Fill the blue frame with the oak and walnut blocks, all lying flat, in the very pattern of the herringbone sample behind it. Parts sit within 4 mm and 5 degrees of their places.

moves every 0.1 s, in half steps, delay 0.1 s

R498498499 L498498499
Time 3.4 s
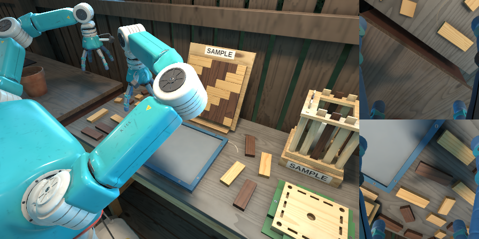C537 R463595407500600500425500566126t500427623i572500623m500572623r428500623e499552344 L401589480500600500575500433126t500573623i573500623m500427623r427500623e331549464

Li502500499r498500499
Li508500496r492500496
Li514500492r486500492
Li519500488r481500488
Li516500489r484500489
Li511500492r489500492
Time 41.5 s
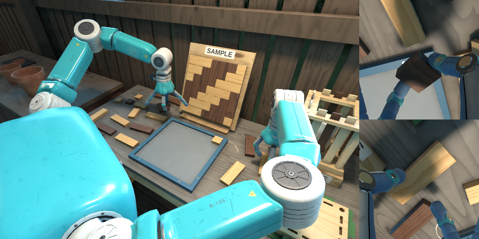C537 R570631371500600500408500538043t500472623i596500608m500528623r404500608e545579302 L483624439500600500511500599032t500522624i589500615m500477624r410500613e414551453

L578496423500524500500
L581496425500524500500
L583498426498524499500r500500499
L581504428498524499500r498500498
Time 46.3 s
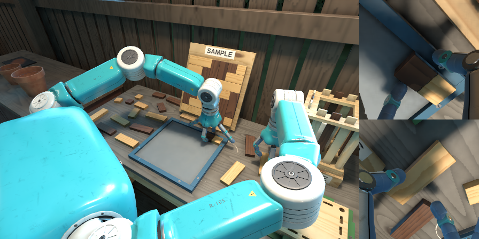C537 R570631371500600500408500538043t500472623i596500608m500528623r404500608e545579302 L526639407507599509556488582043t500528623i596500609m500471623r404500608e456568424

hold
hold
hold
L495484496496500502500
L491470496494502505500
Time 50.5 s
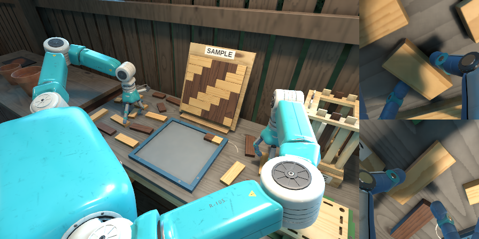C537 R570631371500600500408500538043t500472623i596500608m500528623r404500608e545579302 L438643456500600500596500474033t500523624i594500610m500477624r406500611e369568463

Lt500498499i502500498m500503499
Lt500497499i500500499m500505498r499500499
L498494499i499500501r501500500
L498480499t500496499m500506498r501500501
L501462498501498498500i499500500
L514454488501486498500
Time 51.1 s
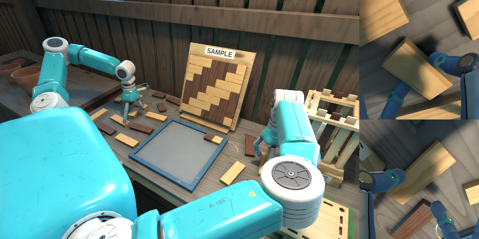C537 R570631371500600500408500538043t500472623i596500608m500528623r404500608e545579302 L439639456500600500597500474032t500523624i592500612m500477623r408500613e369567463

L532454473500472500500
L554464455499468502500i497500502r501500500e564472504
L574474442500468500500e588468502
L580484437500468500500
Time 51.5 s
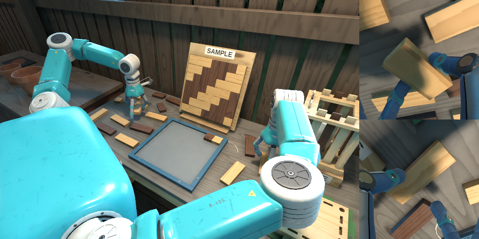C537 R570631371500600500408500538043t500472623i596500608m500528623r404500608e545579302 L448632449500600500600500493032t500523624i590500613m500477623r409500613e376564463

L582492434500466500500t500496498r503500502
L584496435500466500500
L585496433501468498500
L584498435501468498500e602484468
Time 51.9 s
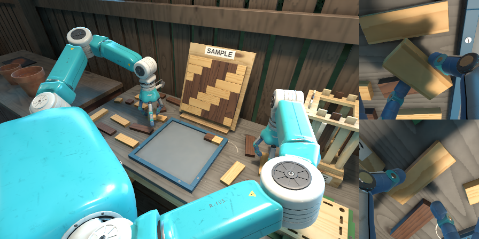C537 R570631371500600500408500538043t500472623i596500608m500528623r404500608e545579302 L467631434500600500598500518032t500523623i588500615m500477623r411500614e399559462

L581498435498466499500e597486461
L582496434498466499500
L582496434501468498500
L584498435501468498500
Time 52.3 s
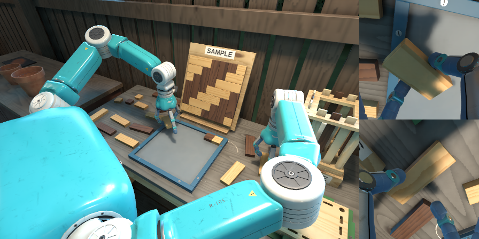C537 R570631371500600500408500538043t500472623i596500608m500528623r404500608e545579302 L485631420500600499591500542032t500523623i588500615m500477623r412500615e421557453

L585496433500468500500
L584496432500468500500
L582498434500468497500
L579502439500468497500
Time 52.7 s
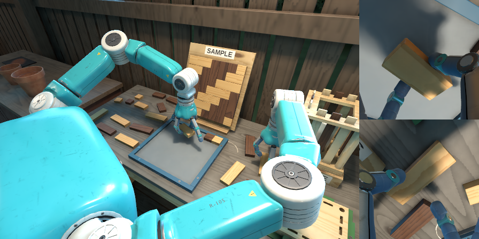C537 R570631371500600500408500538043t500472623i596500608m500528623r404500608e545579302 L505631405500600500577501563032t500523623i588500615m500477623r412500615e440558440

L573506444500468500500
L558508453500468500500
L541508468501470498500
L519502484501480498500
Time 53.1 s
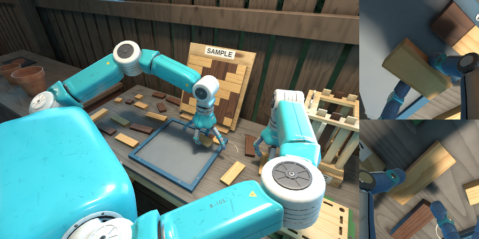C537 R571632371500600500408500538043t500472623i596500608m500528623r404500608e545579302 L519633394500600499560501580032t500523623i588500615m500477623r412500615e454563424

hold
hold
hold
hold
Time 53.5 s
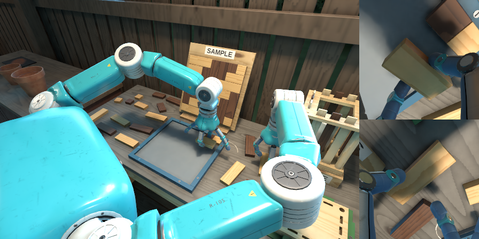C537 R570631371500600500408500538043t500472623i596500608m500528623r404500608e545579302 L521633393500600500555500584032t500523623i588500615m500477623r412500615e456564421

hold
L501516498
L501532498498502499500
L502530497
L505516496
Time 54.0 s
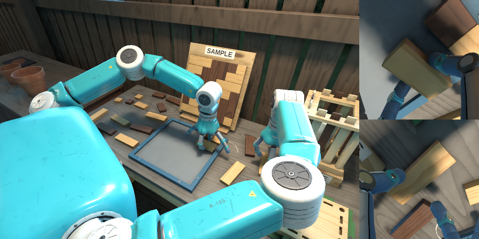C537 R571632371500600500408500538043t500472623i596500608m500528623r404500608e545579302 L521638393500600499556501583032t500523623i588500615m500477623r412500615e456566422

L504508495
L500506497t500497499m500504498
Lt500499500m500501500
Lt500501500m500499500
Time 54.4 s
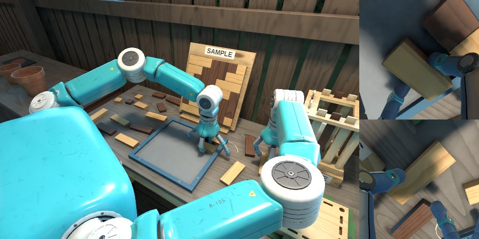C537 R570631371500600500408500538043t500472623i596500608m500528623r404500608e545579302 L522640392500600499556500583032t500523623i588500615m500477623r412500615e457568421

Lt500502500m500498500
Lt500503500m500497500
Lt500504500m500496500
Li502500498m500496500r498500498
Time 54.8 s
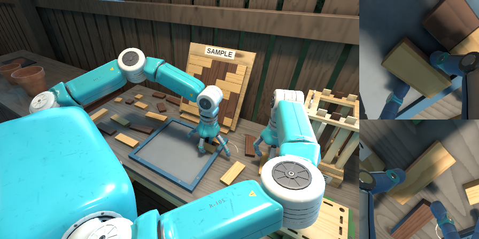C537 R570631371500600500408500538043t500472623i596500608m500528623r404500608e545579302 L522641392501600499556501583037t500525623i588500615m500475623r412500615e457569421

Li505500496r495500496
Li506500496r494500495
Lr494500496
L498496499503500500500i504500497r496500497
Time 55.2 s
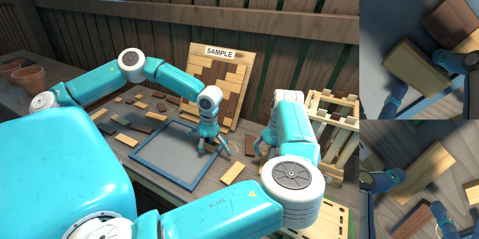C537 R570631371500600500408500538043t500472623i596500608m500528623r404500608e545579302 L522641392500600499556501583043t500528623i593500611m500472623r408500611e457569421

L497492498510500493500
L497486498521500485500r500500499e492462484
L499484502523500485500i502500498r497500497e492458477
L501488506521498488500r497500497
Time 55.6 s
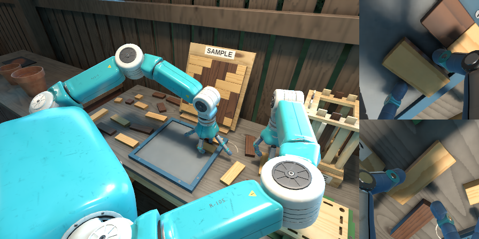C537 R570631371500600500408500538043t500472623i596500608m500528623r404500608e545579302 L522639392507599509555488582043t500528623i595500610m500472623r407500612e456564419

L509494514513498492500
L516496522r497500497
L515498521
L508498513r497500497
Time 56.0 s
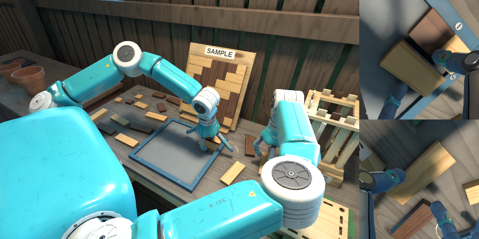C537 R570632371500600500408500538043t500472623i596500608m500528623r404500608e545579302 L525638396512598517554479582043t500528623i595500610m500471623r407500612e456561417

hold
hold
hold
L497484498492500504500m500501500
L495470496487500508500
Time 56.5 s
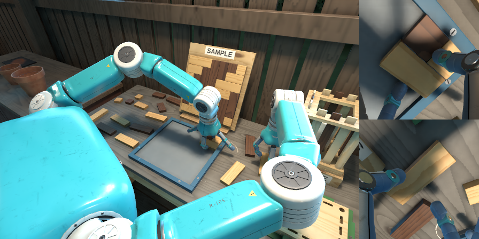C537 R570631371500600500408500538043t500472623i596500608m500528623r404500608e545579302 L525638397512598517554479582043t500528623i595500610m500471623r408500612e456562417

L491456509490500507500
L484444523495500504500
L474436543496498502500
L463438562
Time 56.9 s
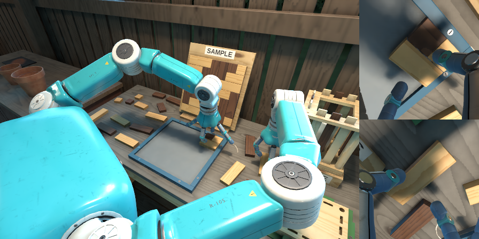C537 R570631371500600500408500538043t500472623i596500608m500528623r404500608e545579302 L523628400507599509554488583042t500528623i595500610m500472623r408500612e452558423

L451460578499498502500
L441484586498498503500
L437498588
L435498586497498500500
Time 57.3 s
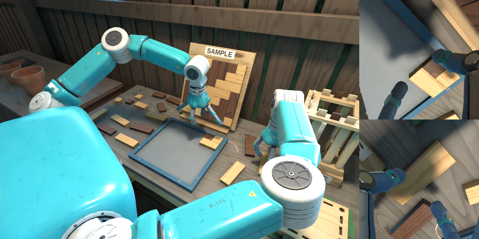C537 R570631371500600500408500538043t500472623i596500608m500528623r404500608e545579302 L513621415506600508553490584042t500528623i595500610m500472623r408500612e442554434

L432496584497498500500
L432496584498498503500
L432498584498498503500
L433498582e426500541
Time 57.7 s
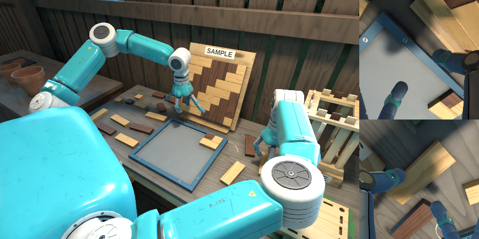C537 R570631371500600500408500538043t500472623i596500608m500528623r404500608e545579302 L499621435505600506552492585042t500528623i595500610m500472623r408500612e427553448

L432498584497498500500e428502535
L435496584496498502500
L435498586
L438498589499498502500
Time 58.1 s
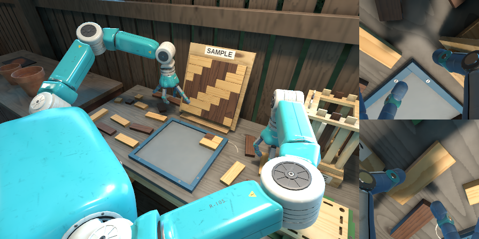C537 R570631371500600500408500538043t500472623i596500608m500528623r404500608e545579302 L482622456503600504551495586042t500528623i595500610m500472623r408500612e407555458

L443496589499498502500
L448498593499498502500
L457506594499498502500
L465516593496498502500e492520511
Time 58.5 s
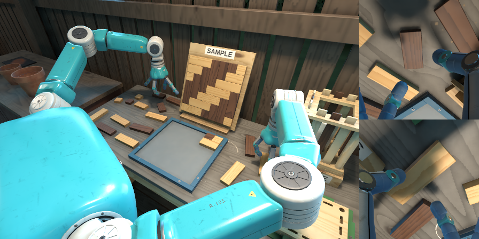C537 R570631371500600500408500538043t500472623i596500608m500528623r404500608e545579302 L470622477502600502550497587042t500528623i595500610m500472623r408500612e398560462

L476536584
L487552572499500502500
L494552553499498502500
L498538533
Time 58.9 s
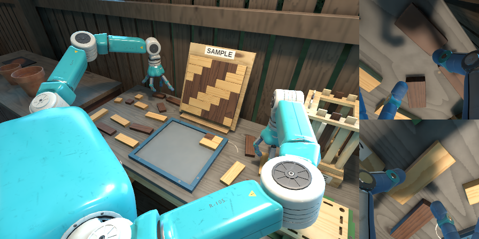C537 R570631371500600500408500538043t500472623i596500608m500528623r404500608e545579302 L466630493501600500549499587042t500528623i595500610m500472623r408500612e399565464

L498518516500500500500
hold
hold
hold
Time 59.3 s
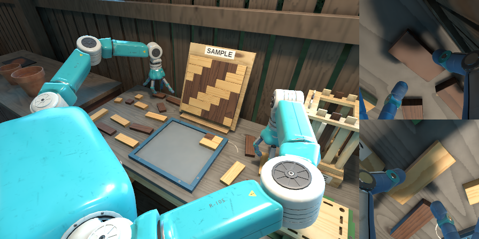C537 R570631371500600500408500538043t500472623i596500608m500528623r404500608e545579302 L465636498500600499549500587042t500528623i595500610m500472623r408500612e402568465

hold
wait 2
L500494500
hold
L500496497
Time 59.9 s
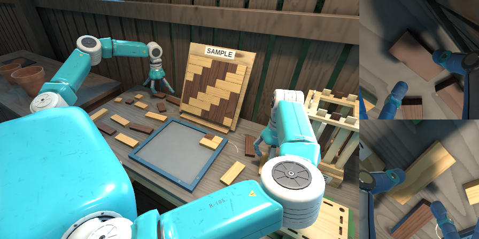C537 R570631371500600500408500538043t500472623i596500608m500528623r404500608e545579302 L466635498500600500549500587042t500528623i595500610m500472623r408500612e402568465

hold
hold
L497518500
L494538501t500499500i502500498m500502500
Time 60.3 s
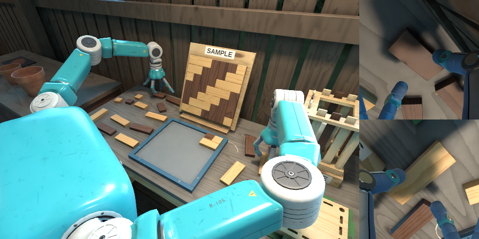C537 R570631371500600500408500538043t500472623i596500608m500528623r404500608e545579302 L466637498500600500549500587042t500528623i595500610m500472623r408500612e402569465

L496538499500498500500t500496499i500500499m500505499r497500498
L498524499t500499500i502500498m500501500r496500496
L498510499t500496499i501500499m500505499r497500498
Lt500500501i503500497m500499500r497500497
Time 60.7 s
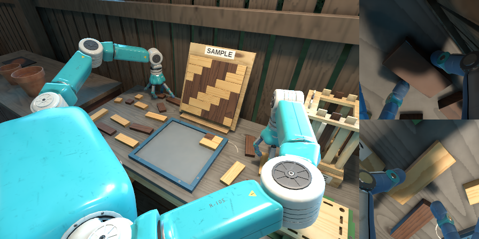C537 R570631371500600500408500538043t500472623i596500608m500528623r404500608e545579302 L465643498500600500548500588037t500526623i593500611m500475623r406500610e402571466

Lt500500501
Lt500497500m500503500r499500499
Lt500494499
Lt500494499
Lt500499500m500501500
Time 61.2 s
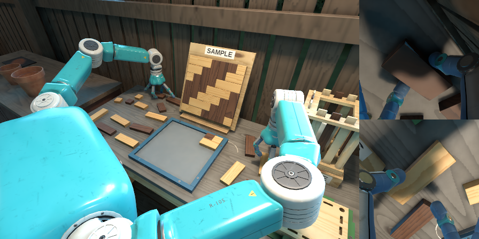C537 R570631371500600500408500538043t500472623i596500608m500528623r404500608e545579302 L465643498500600500548500588033t500523623i593500611m500476623r404500608e402571466

L498494499t500498499i502500498m500505498r502500502
L498478499i501500499r504500503
L500460497500502500500t500496499i500500499m500506498r505500504
L504448491500514500500i500500499r505500504
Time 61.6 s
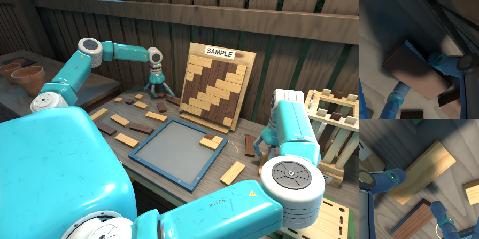C537 R570631371500600500408500538043t500472623i596500608m500528623r404500608e545579302 L465641498500600500548500588032t500523623i592500612m500477623r406500611e402571466

L507440483500526500500
L510428473500532500500i502500499r503500503
L514418463500532500500
L520432445502534501500e503466485
